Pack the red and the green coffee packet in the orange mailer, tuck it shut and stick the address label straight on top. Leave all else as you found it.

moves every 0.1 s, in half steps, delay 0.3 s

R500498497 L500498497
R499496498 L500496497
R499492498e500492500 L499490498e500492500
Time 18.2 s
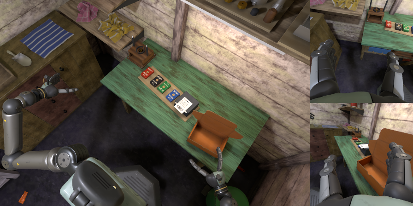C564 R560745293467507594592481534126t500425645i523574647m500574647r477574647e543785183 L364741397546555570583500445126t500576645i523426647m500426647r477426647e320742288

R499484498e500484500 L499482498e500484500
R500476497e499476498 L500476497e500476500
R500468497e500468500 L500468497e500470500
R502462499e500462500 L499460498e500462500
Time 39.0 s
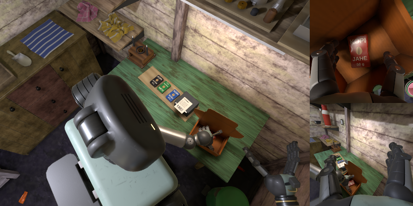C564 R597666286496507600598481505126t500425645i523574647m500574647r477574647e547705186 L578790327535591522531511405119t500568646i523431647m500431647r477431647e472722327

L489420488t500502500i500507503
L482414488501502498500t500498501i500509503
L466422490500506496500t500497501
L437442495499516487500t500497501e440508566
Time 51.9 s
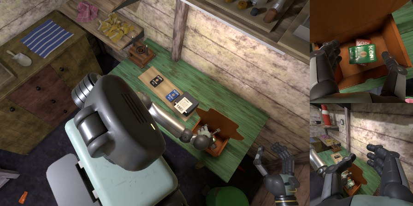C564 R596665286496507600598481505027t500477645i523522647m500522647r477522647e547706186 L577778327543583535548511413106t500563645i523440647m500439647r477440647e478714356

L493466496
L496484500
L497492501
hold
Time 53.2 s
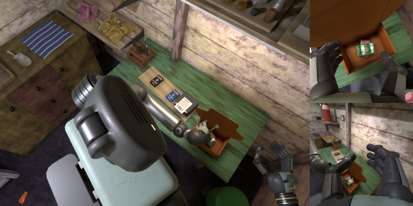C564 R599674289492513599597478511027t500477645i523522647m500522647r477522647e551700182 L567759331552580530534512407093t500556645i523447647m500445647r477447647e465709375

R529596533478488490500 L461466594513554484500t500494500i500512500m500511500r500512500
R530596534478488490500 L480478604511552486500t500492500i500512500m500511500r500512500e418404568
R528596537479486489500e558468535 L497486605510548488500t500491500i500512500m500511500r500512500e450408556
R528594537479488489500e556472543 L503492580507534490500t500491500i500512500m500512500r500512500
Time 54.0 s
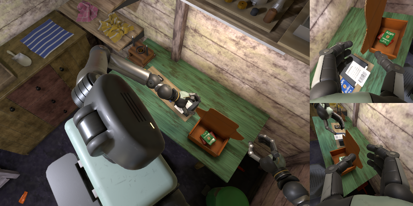C564 R613717305478545587588471537027t500477645i523522647m500522647r477522647e574690196 L553746366576565494469527409053t500541645i523474647m500470647r477474647e429680402

R526580529480490490500 Lt500498499m500503499
R516558523485492493500 L498498499t500497499i500503500m500504499r500503500
R509532513492496495500 Lt500497500i500501500m500501500r500501500
R501514506495498497500 Lt500498500
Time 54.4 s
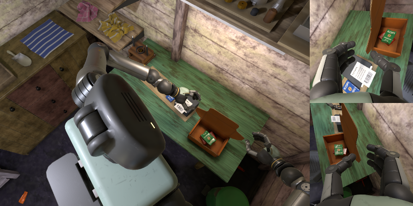C564 R619738312474559576582472550027t500477645i523522647m500522647r477522647e583686212 L553746369576565492466528410034t500529646i523478647m500477647r477478647e429679403

R497504501 Lt500496499i500501499m500501499r500501499
Lt500498500i500499500m500501500r500499500
Li500499500r500499500
R498498499 Lt500497500i500501500m500501500r500501500
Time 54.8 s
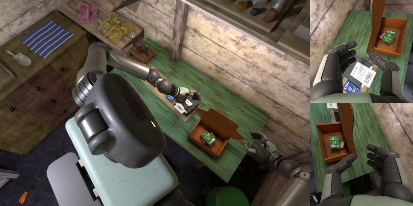C564 R622745315473564572579472554027t500477645i523522647m500522647r477522647e584685218 L553746369576565492466528410031t500527645i523479647m500478647r477480647e429679403

Lt500498500i500499500m500499500r500499500
hold
Lm500499500
R498498496 L499498497
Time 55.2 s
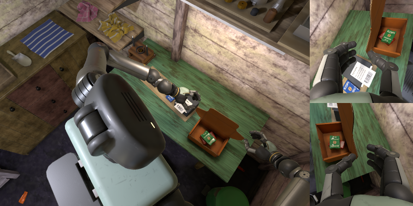C564 R622746315474565572579472554027t500477645i523522647m500522647r477522647e584685218 L553746369576565492466528410027t500524645i523479646m500479646r477480646e429679403

L499498497
hold
hold
R491510506t500503500i500496500m500496500r500496500 L512510489t500497500i500503500m500503500r500503500
R482522512t500504500i500495500m500495500r500495500 L527524480500502500500t500495500i500505500m500505500r500505500
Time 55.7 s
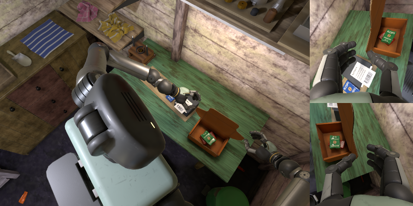C564 R622746315474565572579472554027t500477645i523522647m500522647r477522647e584685217 L553746368576565492466528410027t500524645i523479646m500478647r477479646e429679403

R477528516t500504500i500495500m500495500r500495500 L532530473
R476526518500500500500t500504500i500494500m500494500r500494500 L530526476t500495500i500505500m500505500r500505500
R474524519t500504500i500495500m500495500r500495500 L524524477t500495500i500505500m500505500r500505500
R476520515t500504501i500494500m500494500r500494500 L518520483503500499500t500495500i500505500m500505500r500505500
R482514510t500504501i500494500m500494500r500494500 L511514486t500495500i500505500m500505500r500505500
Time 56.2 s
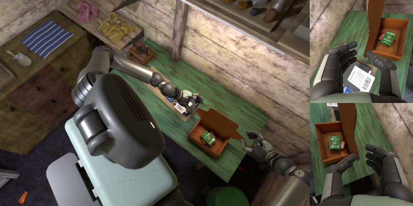C564 R618751318473565572579472554019t500480645i523517647m500517647r477517647e582688219 L559751364576565491465528410019t500520645i523483647m500483647r477483646e436686400

R490506505t500505500i500494500m500494500r500494500 L505508492t500495500i500505500m500505500r500505500
R494502501t500506500i500494500m500494500r500494500 Lt500495500i500505500m500505500r500505500
R497500501t500506500i500494500m500494500r500494500 L498500499t500495500i500505500m500505500r500505500
Rt500505500 Lt500495500i500505500m500505500r500505500
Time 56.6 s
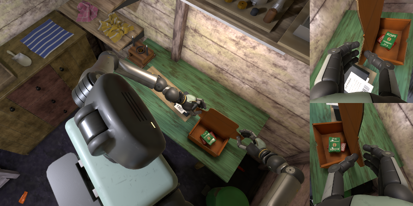C564 R614755321473565572579473554009t500484645i523511647m500511647r477511647e581691220 L563755361576565491465529411008t500514645i523488647m500488647r477488647e439690397

Rt500504498i500497499m500497499r500497499 Lt500497499i500502499m500502499r500501499
Rt500512494i500494497m500494497r500494497 Lt500490495i500505497m500505497r500505497
Rt500519489i500490494m500490494r500490494 Lt500482490i500509495m500509495r500508495
Rt500521488i500489494m500489494r500489494 Lt500481489i500510495m500510495r500510495
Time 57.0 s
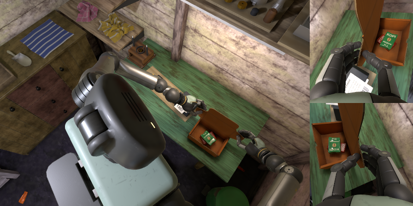C564 R614755321473565572579473554000t500488646i523506647m500506647r477506647e581691220 L563755361576565491465529411001t500511645i523492647m500492647r477492647e439690397

Ri500488495m500489495r500489495 Lt500481490i500511496m500510496r500510496
Rt500520490
R498496496500504500500 L498498499498498499500
R490498489498520506500 L498498496493486500500
R484498480496538514500 L497498491486474500500
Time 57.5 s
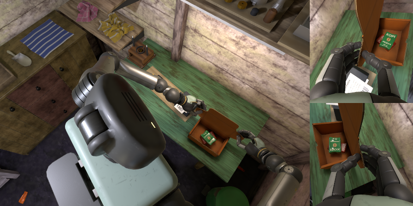C564 R614755321473565571579473555000t500490644i523506647m500506646r477505646e581691220 L563756361576565491465529411000t500509644i523493646m500493646r477493646e439690397

R480498475496548517500 L498498484483468501500
R478498479497550515500 L501498484483466501500e508522484
R476498482499548516500 L503498485482468498500
R474498488502546516500i500492496r500486494 L504498486482468498500i500507496r500512495
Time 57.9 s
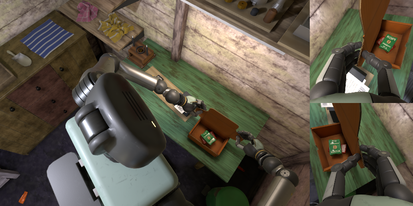C564 R612755319483565574590479539000t500490645i523504647m500505647r477506647e573697209 L563756360576565496477522405000t500509644i523494646m500493646r477493646e439693395

R475500491502546516500 L506498483483468496500
R473498494505548515500 L509498482484468495500
R470498495507548514500 L510498480485470493500
R469500497509546513500 L510498480487472491500
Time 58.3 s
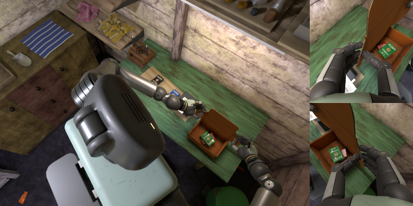C564 R608755315503565576599490504000t500490645i523504647m500505647r477507647e561703198 L563756358576565507501509400000t500509644i523496646m500493646r477491646e440699390

R469502499511544512500e433528485 L509500479488472490500e519530467
R468502501512544510500t500520489i500490495r500489495 L509500479488470490500
R469502504512546510500 L512500482488472490500
R471500505514544511500 L511500483489474488500
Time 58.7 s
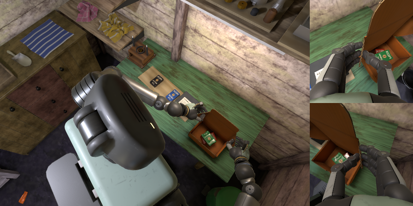C564 R604755313523563574595501469000t500490645i523505647m500505646r477505646e547709193 L565756354575563517523499403000t500509644i523495646m500494646r477492646e443705383

R471502505516540508500 L506500483491474485500
R471506505518534502500 L503504481495478482500
R468512498520522491500 L492510478502486478500e517522463
R466518490521512483500e437504490 L482516476512492474500e507520464
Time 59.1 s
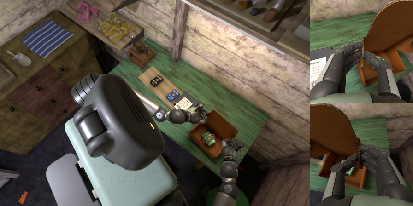C564 R599755312543559568579513440000t500489645i523505646m500505646r477505646e529716194 L567756351575560528543488410000t500509644i523495646m500494646r477493646e447712374

R465526484522504474500e447498482 L475522477521498471500e497522460
R466530483521498468500 L472528477526502471500
R468534484520496465500 L471532482527502472500
R471536486520494465500 L473534483528504471500
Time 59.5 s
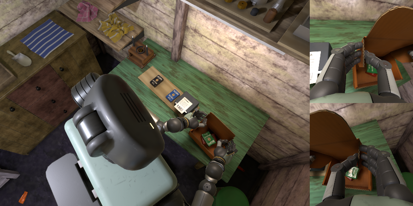C564 R594758310557546568569517430000t500489645i523504646m500505646r477505646e515717192 L565759347581546537549483414000t500510645i523495645m500494645r477493646e449716366

R473538490517494466500 L476536485530504472500t500480489i500505498m500508497e492524438
R477540492516494465500 L480538487529504474500e489524424
R480540494514496467500 L482538491527504477500e495522419
R482536498514496471500 L484536492525502480500e505518422
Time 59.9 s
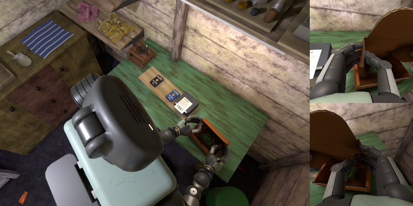C564 R589764305564520574574509433000t500489645i523504646m500505646r477505646e509717192 L560765343589520542544491411000t500510645i523496645m500494645r477493646e447721356

R486524503507496481500 L487526494518502488500e507512441
R490514505502498489500t500522488i500492497m500491496 L492516495509502494500e502506463
R491508506500498496500 L495510497504502498500
R493504507
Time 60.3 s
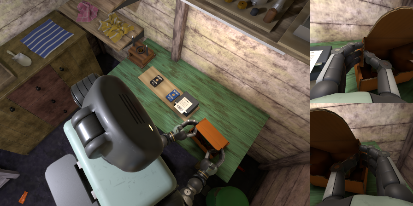C564 R586771302565497576576499435000t500489645i523504646m500505646r477505646e508720199 L557771341590497543543501410000t500510645i523495645m500494646r477493646e447725340

R495502508498498499500
hold
hold
Lt500485492i500505499m500506498r500508497
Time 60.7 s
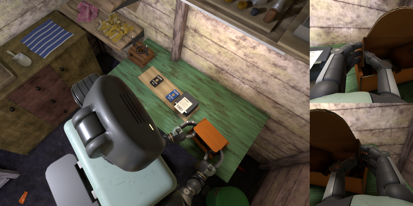C564 R586772302565494576576498435000t500489645i523504646m500505646r477506647e508721200 L556772341590493542542502409000t500510645i523494645m500494646r477493646e448725338

L494504498t500495498i500502500m500502499r500503499e489502498
Lt500501500i500499500m500499500r500499500
hold
L493502496i500499500m500499500r500499500
L488500492502504501500t500500499i500499500m500499500r500499500e482500502
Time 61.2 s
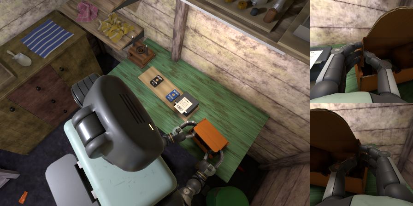C564 R586772302565493576576498435000t500489645i523504646m500505646r477506647e508721200 L556773341590494542542502409000t500511645i523494645m500494646r477493647e446725337

L478498486500508500500t500503500i500497500m500497500r500497500e472498510
L466496478500510500500t500507500i500492500m500492500r500492500
L455494485500510500500t500511500i500488500m500489500r500489500
L446490499500508500500t500512500i500487501m500487500r500487500
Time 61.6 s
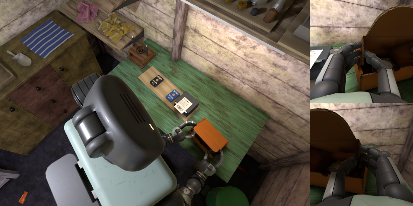C564 R586772303565493576576498435000t500489645i523504646m500505646r477506647e508721200 L555773340591494540541503409003t500512645i523492646m500491646r477491647e443725338

L441478521t500512500i500487501m500487501r500487500e435484539
L443462540499504502500t500512500i500487501m500487501r500488500
L463442545493510510500t500513500i500487500m500488500r500488500
L486426543491516518500t500513500i500487500m500488500r500488500
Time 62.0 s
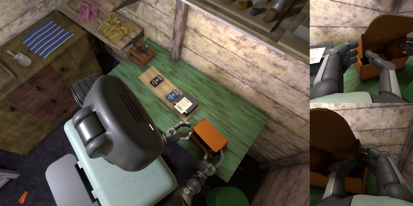C564 R586772303565493576576498435000t500489645i523504646m500505646r477505647e508721200 L545771338594495534535503406024t500522645i523480646m500480646r477480647e432723345

L503418543488520523500t500513500i500488500m500488500r500488500
L516416539485522526500t500513500i500488500m500488500r500488500
L537424531484526528500t500511500i500490500m500489500r500490500
L562448521483528530500m500493500r500493500e525426597
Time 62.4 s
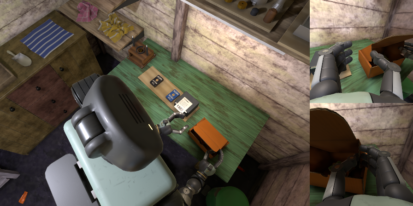C564 R586772303565493576576498435000t500489645i523504646m500505646r477505647e508721200 L538758347596506526526501404051t500535645i523466647m500466647r477466647e419711369

Rt500522487i500493497 L586472515485528531500e554444578
L603494507485526531500e576464559
L605514499485526531500
L601530491484526532500
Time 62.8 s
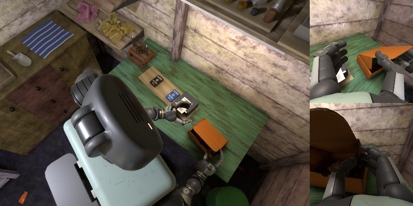C564 R585772303565493576576498435000t500489645i523504646m500505646r477505647e508721201 L549745353595529506508493401074t500546645i523455647m500455647r477455647e424696389

L588546485484526532500
L576562475484528532500
L562572471484526532500
L554578468485524531500e608520462
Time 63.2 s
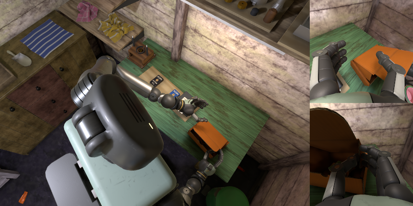C564 R585772303565493576576498435000t500490645i523505646m500505646r477506647e508721200 L570750352585550485493482402075t500548645i523454647m500454647r477454647e445694395

L540568471489520524500e586528451
L524546477492514516500e559524457
L510524488496508509500e534516470
L503510495e515512481
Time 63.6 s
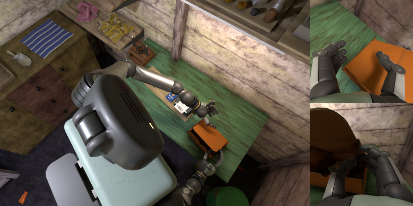C564 R585772303565493576576498435000t500490645i523505646m500505646r477506647e508721200 L584766346568564464480468407075t500548645i523454647m500454647r477454647e466698388

Le507508490
L498500499
L500498500500500500500
hold
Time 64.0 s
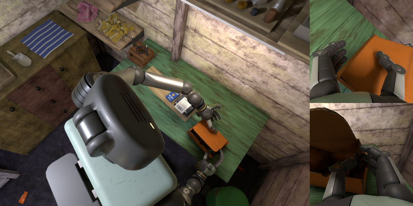C564 R585772303565493576576498435000t500490645i523505646m500505646r477506647e508721200 L586771344562567459478464409075t500548645i523454647m500454647r477454647e470701383

Ri500493498r500488494 L498498499
R496502502t500512494i500497499m500495498r500494497 L494502498
R494502501t500501500i500499500m500499500r500499500 L486508496
Rt500499500i500501500m500501500r500501500 L483510494500498500500
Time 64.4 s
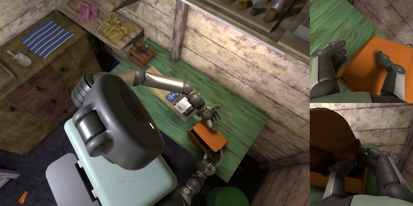C564 R585772303565493576576498435000t500490645i523505646m500505646r477506647e508721200 L586771344562567458478464409075t500548645i523454647m500454647r477454647e470701383

L486508496
R493502500t500500499i500501500m500501500r500501500 L492504497
R492500497t500499500i500501500m500501500r500501500
R485498490t500495499i500505499m500505499r500505499
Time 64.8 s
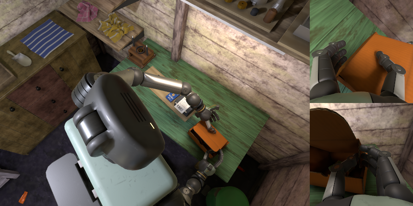C564 R585772303565494576576498435001t500488646i523506646m500506647r477507647e508720200 L584773343562567459479464409075t500547645i523454647m500454647r477454647e468702383

R474496481t500494500i500509500m500509500r500508500
R471494467t500496500m500508500r500507500 L495502497
R478492453t500499500i500505501m500505501r500504500
R496486443 Lt500500499
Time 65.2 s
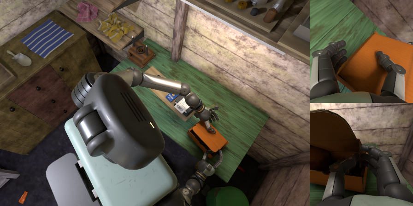C564 R583772301564494576576497436006t500486645i523509646m500509646r477509647e506720198 L584773343562566459479464409076t500548645i523454647m500454647r477454647e468702383

R511472438497498498500
R506464454487494491500
R479462484474488481500
R456460505464484474500e536460437
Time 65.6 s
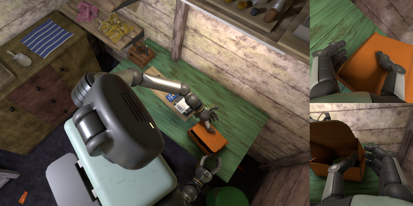C564 R580770291564495577577497436015t500483645i523515646m500515647r477515647e504715188 L584773343562566459479464409076t500548645i523454647m500454647r477454647e467702383

R449460512458482473500
R448462514456480472500
R447462516456480472500 Lt500500501
R449460517456480472500
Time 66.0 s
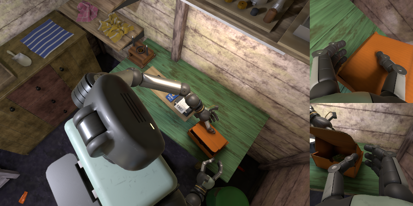C564 R575762288556504582580472446015t500483645i523515646m500516647r477515647e511706174 L584773343562566459479464409076t500548644i523454647m500454647r477454647e467702383

R449462520458480473500
R455464526459480471500
R461470534459480471500
R467474543456480472500
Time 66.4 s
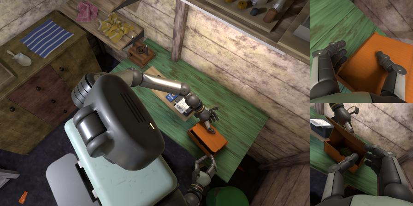C564 R564754291547521586577442473015t500483645i523515646m500516647r477515647e518697166 L584773343562566459479464409076t500548645i523454647m500454647r477454647e467702383

R473480549456482472500
R476482556458482473500
R480486556461482475500
R484488547466486478500 Lt500499500
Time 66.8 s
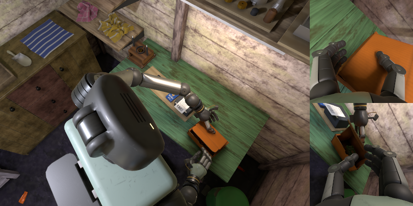C564 R556748300541540582564423505015t500483645i523515646m500515647r477515647e520700168 L584773343562566459479464409076t500548645i523454647m500454647r477454647e467702383

R488492530478490486500
R493496515488494492500
R497498505
R499498502498500499500
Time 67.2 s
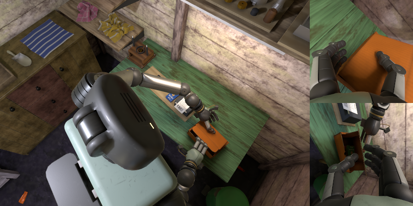C564 R552746311540554574548419533015t500483645i523515646m500515647r477515647e516710180 L584773343562566459479464409076t500548645i523454647m500454647r477454647e467702383

hold
hold
hold
hold
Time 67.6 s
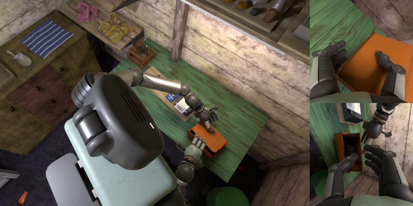C564 R552746312540556573545419537015t500483645i523515646m500515647r477515647e516711182 L583773343562566459479464409075t500547645i523454647m500454647r477454647e467702383

hold
R498500499
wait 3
R505502503t500504500i500497500m500496500r500497500
R511504509t500505500i500496500m500494500r500495500
R513504513t500505500i500496500
R511506512t500505500i500495500m500494500r500495500
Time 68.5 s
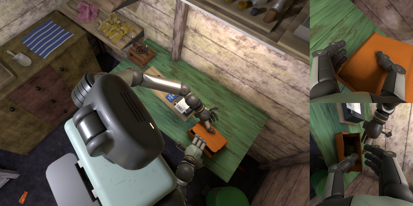C564 R552747312540556573545419537014t500484645i523515646m500515647r477514647e516711182 L583773343562566459479464409075t500547645i523454647m500454647r477454647e467702383

R511506509t500505500i500495500m500494500r500495500
R508506505t500505500i500495500m500494500r500495500
R506510506t500505500i500495500r500495500
R504510505500502500500t500503499i500499500m500497499r500499500 Lt500501500
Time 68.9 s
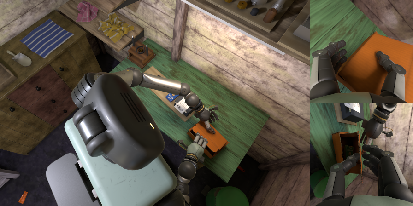C564 R555748315540556573545419537001t500489645i523509647m500508647r477509647e518713184 L584773343562566459479464409075t500548645i523454647m500454647r477454647e467702383

R502514504497506498500t500509496i500496498m500493497r500495498 L498502499t500501500
R499524502493510496500t500516491i500492496m500488494r500491495 Lt500501500
R496534500491516492500t500514493m500489495e454522537 L498502499499500502500
R494542498488522490500t500512494 L498500499498502503500
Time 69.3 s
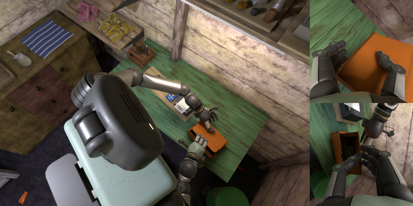C564 R556750316541556572546419537000t500494644i523506646m500506647r477507647e517714186 L583773343562566459479464409075t500547645i523454647m500454647r477454647e468702383

R494546498486526489500m500488495r500489495 L498500499497502505500
R496548502486526489500t500511494 Lr500503500
R505548508489520491500i500499499m500487494r500487494 L495502497497500505500r500506500
R513544513493512496500t500512493i500498499 L493504496496500507500r500509500e504504493
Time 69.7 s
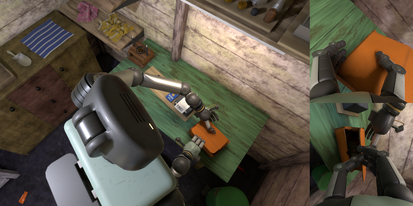C564 R554758315555558560546419537000t500499641i523498643m500506647r477507647e504719196 L584773344561567458479462410075t500547645i523454647m500454647r477449647e469701383

R522538517t500513493r500486494 Lr500514500e502508489
R526528519t500514492m500485493r500487494 L490506489496500507500r500517500
R521516516t500516491i500499500 Lr500519500
R514504511500502500500t500516491r500492496 Li500501500r500509501
